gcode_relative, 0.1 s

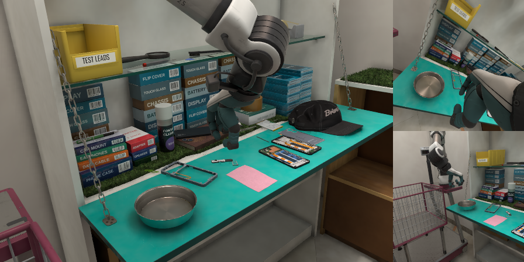R 26 -605 210, 1 0 -100, 96 -30 1, 14, tips 17 26 105, 18 65 106, 6 44 73, -10 40 65. Camera -432 -179 489, 73 -58 -37, -63 -77 -5

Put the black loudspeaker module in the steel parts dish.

G91 G1 X14.9 Y-15.0 Z-10.2 A-0.3 B-0.1 C-1.5 S15.4
M100 (thumb) -0.2 -1.1 1.2
M100 (index) -0.5 2.6 0.7
M100 (ring) 0.0 0.0 1.4
